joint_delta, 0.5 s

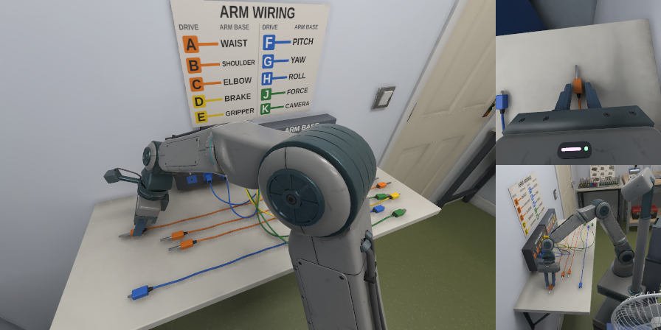R joints -37 19 19 97 25 53 -74, 306 486 25, -23 44 -87, 90 44 -1, 26. Torso joints 356. Base. Head 6 36. Camera 11 160 463, 81 9 -58, 11 -99 0

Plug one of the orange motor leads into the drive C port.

R500504501506502490496474
